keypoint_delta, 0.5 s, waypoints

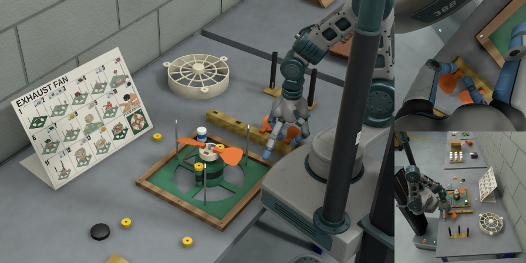R 264 1170 1428, 0 100 0, -80 0 60, 26, tips 0 -22 157, 124 0 138, 0 23 157, -124 0 138. Base. Camera 2024, 0 63 78, 100 0 0

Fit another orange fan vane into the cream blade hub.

R501503499496499504503499498t500501499i500500500m500499499r499500500 B500500500
